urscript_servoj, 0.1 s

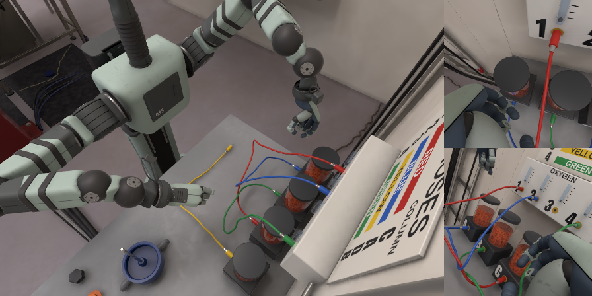R joints 138 74 55 130 33 -9 -46, 435 -151 219, 0 49 -87, 85 45 25, 13, tips 14 21 90, 14 58 91, 5 37 62, -8 34 55. L joints 144 21 47 84 57 -41 39, 547 124 289, -4 -65 -76, -51 -64 57, 14, tips 14 -21 90, 14 -58 92, 6 -36 62, -8 -33 55. Torso joints 730. Base. Camera 675 -316 861, -38 40 -83, 75 66 -3
servoj([2.4026, 1.2842, 0.9650, 2.2741, 0.5785, -0.1507, -0.8037]) # right
rq_move(213) # right
set_thumb([0.014, 0.021, 0.090]) # right
set_index([0.014, 0.058, 0.091]) # right
set_middle([0.005, 0.037, 0.062]) # right
set_ring([-0.008, 0.034, 0.055]) # right
servoj([2.5176, 0.3645, 0.8134, 1.4698, 1.0000, -0.7230, 0.6722]) # left
rq_move(212) # left
set_thumb([0.014, -0.021, 0.090]) # left
set_index([0.014, -0.058, 0.092]) # left
set_middle([0.006, -0.036, 0.062]) # left
set_ring([-0.008, -0.033, 0.055]) # left
set_torso([0.730])
set_base([0.000, 0.000, 0.0000])

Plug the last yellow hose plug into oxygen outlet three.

servoj([2.3044, 1.1224, 0.9918, 2.3930, 0.5354, 0.1150, -0.6076]) # right
rq_move(211) # right
servoj([2.6313, 0.4921, 0.7507, 1.6782, 0.9309, -0.5911, 0.4308]) # left
rq_move(211) # left
set_base([0.000, 0.000, -0.0002])
